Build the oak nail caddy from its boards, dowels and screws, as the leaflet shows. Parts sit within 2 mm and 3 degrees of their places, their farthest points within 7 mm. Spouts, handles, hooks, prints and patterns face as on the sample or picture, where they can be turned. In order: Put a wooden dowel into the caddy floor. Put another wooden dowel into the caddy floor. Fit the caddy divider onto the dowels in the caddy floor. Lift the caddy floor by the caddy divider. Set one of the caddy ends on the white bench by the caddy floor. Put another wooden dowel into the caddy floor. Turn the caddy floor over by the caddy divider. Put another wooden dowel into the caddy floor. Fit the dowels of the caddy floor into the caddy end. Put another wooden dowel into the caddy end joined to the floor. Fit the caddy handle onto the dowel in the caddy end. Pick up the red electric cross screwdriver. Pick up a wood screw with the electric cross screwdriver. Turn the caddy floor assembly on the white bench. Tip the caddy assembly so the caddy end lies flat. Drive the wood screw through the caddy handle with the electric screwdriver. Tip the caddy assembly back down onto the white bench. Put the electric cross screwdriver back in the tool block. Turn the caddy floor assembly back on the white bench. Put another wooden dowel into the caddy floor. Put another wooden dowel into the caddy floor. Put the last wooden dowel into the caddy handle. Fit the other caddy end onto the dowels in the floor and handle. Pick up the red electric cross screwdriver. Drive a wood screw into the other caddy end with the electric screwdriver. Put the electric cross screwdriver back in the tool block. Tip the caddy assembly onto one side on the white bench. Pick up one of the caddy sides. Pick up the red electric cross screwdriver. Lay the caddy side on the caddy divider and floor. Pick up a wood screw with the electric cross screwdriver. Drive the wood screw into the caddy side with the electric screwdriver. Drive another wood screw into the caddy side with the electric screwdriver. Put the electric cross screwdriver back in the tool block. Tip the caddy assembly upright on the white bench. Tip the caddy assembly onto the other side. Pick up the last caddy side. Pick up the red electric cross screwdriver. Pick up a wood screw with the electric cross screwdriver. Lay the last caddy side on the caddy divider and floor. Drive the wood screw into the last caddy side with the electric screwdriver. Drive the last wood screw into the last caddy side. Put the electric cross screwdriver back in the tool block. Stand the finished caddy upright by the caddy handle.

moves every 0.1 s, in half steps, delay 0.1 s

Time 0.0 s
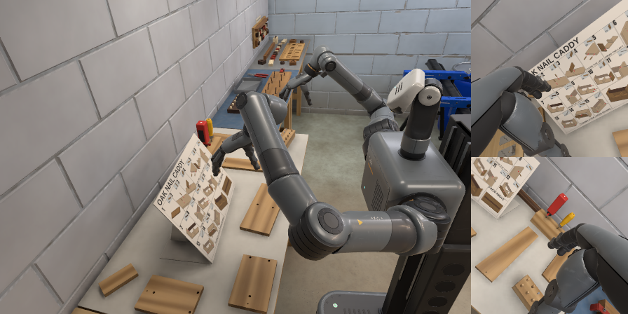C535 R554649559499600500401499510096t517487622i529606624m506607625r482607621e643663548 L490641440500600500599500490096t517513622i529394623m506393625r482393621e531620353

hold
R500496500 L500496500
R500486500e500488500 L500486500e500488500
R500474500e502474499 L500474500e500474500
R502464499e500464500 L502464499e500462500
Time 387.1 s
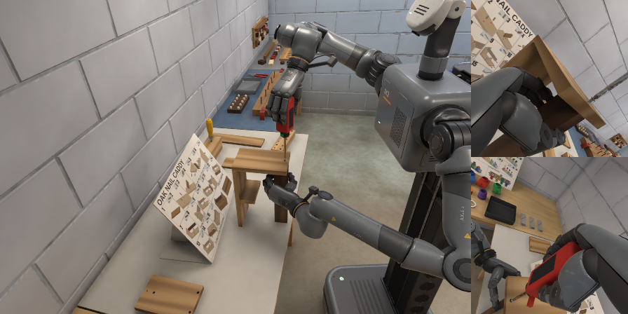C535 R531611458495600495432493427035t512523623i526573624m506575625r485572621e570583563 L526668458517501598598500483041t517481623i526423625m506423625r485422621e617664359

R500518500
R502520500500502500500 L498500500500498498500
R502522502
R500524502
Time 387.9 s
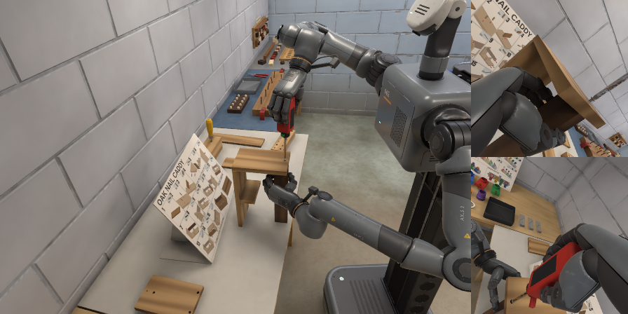C535 R532612457492600494432490427034t508523622i526572624m506576625r485574621e571583563 L526668458518501598598500482041t517481623i526423625m506423625r485422621e617664359

R496530502
hold
Rr501492499
R496530504
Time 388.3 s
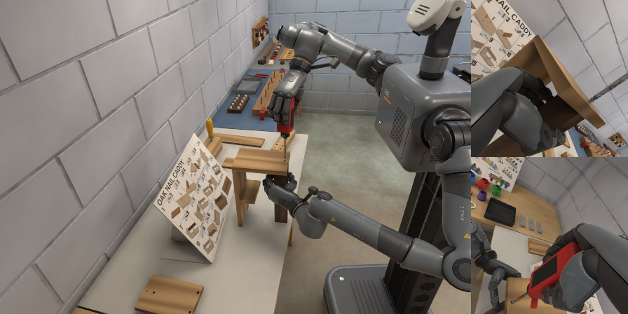C535 R532612457492600494432490427034t506523622i526571624m506576625r485575621e571583563 L526668458518501598598500482041t517481623i526423625m506423625r485422621e617664359

L498500500
R496532504
hold
R496532502
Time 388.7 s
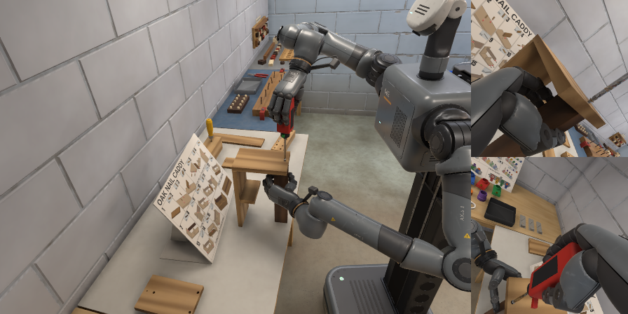C535 R532612457492599494432490427034t506523622i526571624m506576625r485576621e571584564 L526668458518501598598500482041t517481623i526423625m506423625r485422621e617664359

hold
R496532504
R496534504
hold
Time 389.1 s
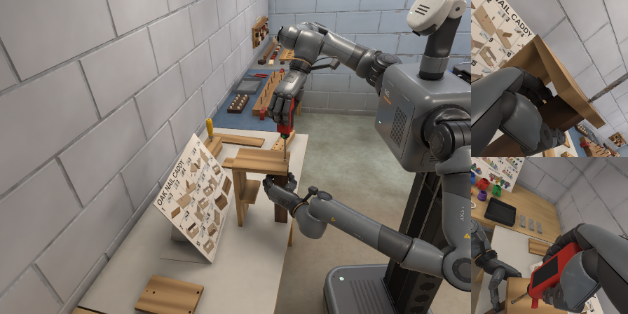C535 R532613457492599494432490427034t505523622i526571624m506576625r485576621e571584564 L526668458518501598598500482041t517481623i526423625m506423625r485422621e617664359

hold
R494534504
hold
R496536504
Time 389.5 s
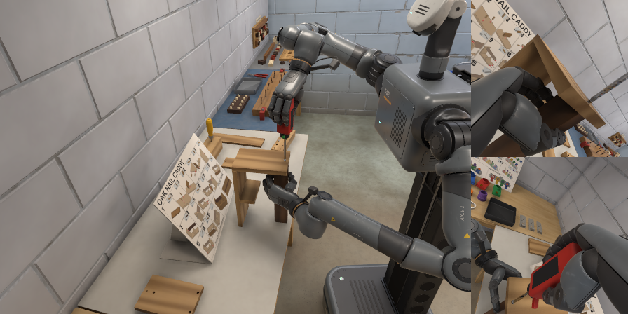C535 R532613457492599494433490427034t505523622i526571624m506576625r485576621e571584564 L526668458518501598598500482041t517481623i526423625m506423625r485422621e617664359

hold
hold
R494536504 Lt507449476r500509498
hold
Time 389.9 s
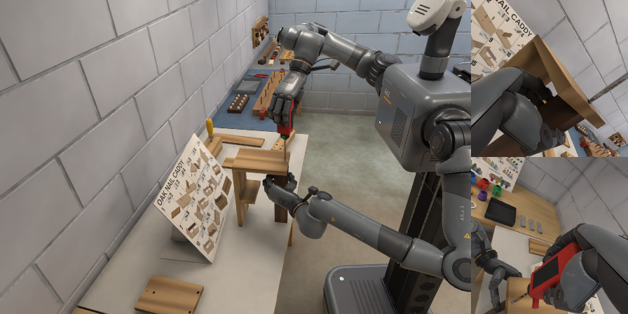C535 R532613457492599493433490427034t504523621i526570624m506576625r485576621e571584564 L526668458518501598598500482041t517481623i526423625m506423625r485422621e617664359

R496536504
R496538502
hold
R494538504
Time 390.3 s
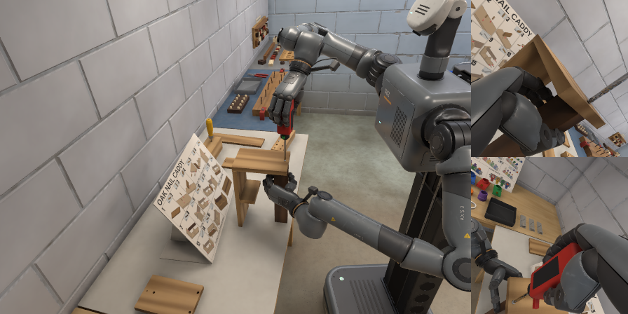C535 R532613457492599493433490427033t503523621i526570624m506576625r485576621e570584564 L526668458518501598598500482041t517480623i526423625m506423625r485422621e616664359

hold
hold
R496538504
hold
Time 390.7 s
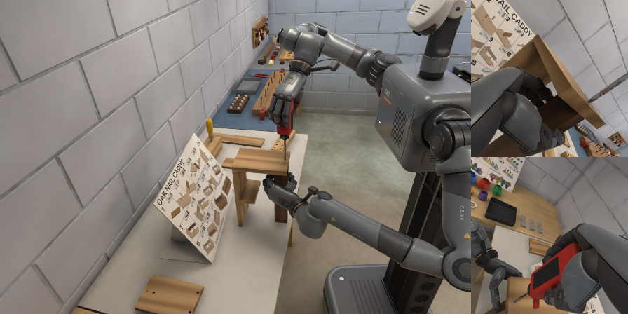C535 R532614457492599493433490427033t503523621i526570624m506576625r485576621e570584564 L526668458518501598598500482041t517480623i526423625m506423625r485422621e616664359

hold
hold
hold
R494530504
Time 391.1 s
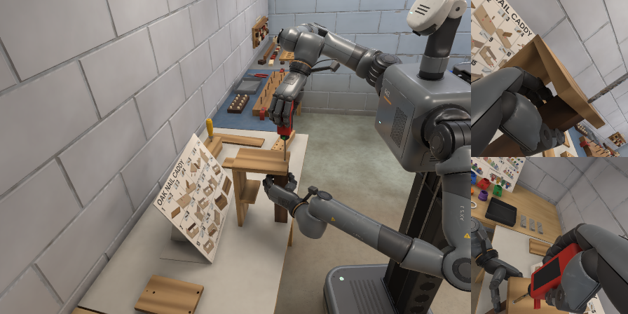C535 R532614457492599493433490427033t501523621i526569623m506577625r485575621e570584564 L526668458519501598598500481041t517480623i526423625m506423625r485422621e616664359

R496526504
R498514502500504498500 L500500500500498500500
R500500502500502498500
R500484502500502500500 L500500500500498498500
